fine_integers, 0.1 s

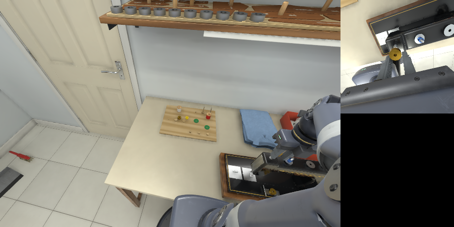R 311 -165 296, 0 0 -100, 4 -100 0, 26. Base. Camera 17 169 766, 66 13 -74, 20 -98 0
31065,-16525,29625,31390,565,27,2587,0,0,0

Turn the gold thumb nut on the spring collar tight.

32721,-16701,29625,31400,558,-18,2580,-5,12,1
